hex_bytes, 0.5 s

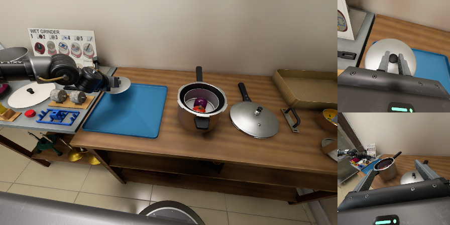R 435 249 222, -59 10 80, 81 9 58, 110. L -275 436 584, 12 61 78, 99 0 -15, 24. Base. Head 8 49. Camera 520, 0 76 65, 100 0 0

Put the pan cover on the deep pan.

6E3981A786C356290A73FA979C157D72E7FF8A0FFF800800800800800
